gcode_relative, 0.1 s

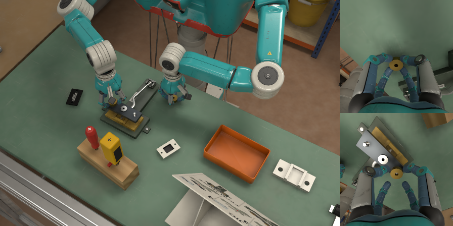R 510 -46 97, 0 0 -100, -3 -100 0, 42, tips 0 -28 123, 28 0 123, 0 28 123, -28 0 123. L 367 106 19, 1 1 -100, 96 28 1, 27, tips 0 20 122, 20 0 123, 0 -21 122, -20 0 123. Base. Camera 1050 482 1130, -47 -27 -84, -48 88 -2

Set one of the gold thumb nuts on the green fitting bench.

T1 G91 G1 X0.6 Y-0.3 Z-4.8 A0.0 B0.0 C0.0 S24.7
T1 M100 (thumb) 0.0 6.0 0.0
T1 M100 (index) -7.0 0.0 0.0
T1 M100 (middle) 0.0 -7.0 0.0
T1 M100 (ring) 7.0 0.0 0.0
T2 G91 G1 X0.0 Y0.0 Z0.0 A0.0 B0.0 C0.0 S34.0
T2 M100 (thumb) 0.0 1.9 0.0
T2 M100 (index) 2.0 0.0 0.0
T2 M100 (middle) 0.0 -2.0 0.0
T2 M100 (ring) -1.9 0.0 0.0
